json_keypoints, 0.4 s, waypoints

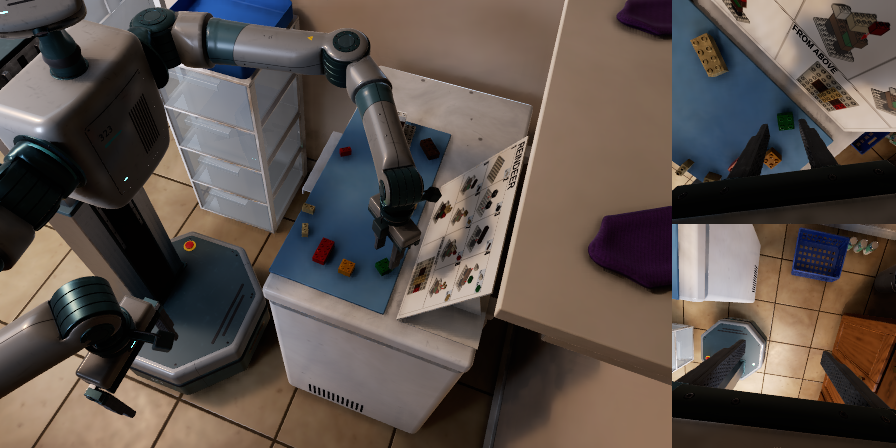R 394 -409 1082, 0 0 -100, 0 -100 0, 128. L 700 46 926, -1 0 -100, 77 -64 -1, 50. Base. Camera 768 -540 1927, -17 52 -84, 94 34 1
{"right": {"points": [394.0, -409.1, 1201.9, 393.7, -334.9, 1082.0, 393.7, -482.9, 1081.8]}, "left": {"points": [701.1, 45.5, 1045.9, 727.4, 23.3, 925.7, 673.5, 68.4, 926.1]}, "base": [0.0, 0.0, 0.000]}

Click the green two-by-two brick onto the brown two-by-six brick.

{"right": {"points": [393.6, -408.1, 1202.4, 393.5, -334.0, 1082.4, 393.5, -482.0, 1082.4]}, "left": {"points": [700.8, 42.2, 999.0, 727.4, 19.1, 879.0, 674.2, 65.1, 879.0]}, "base": [-0.1, 0.0, 0.000]}
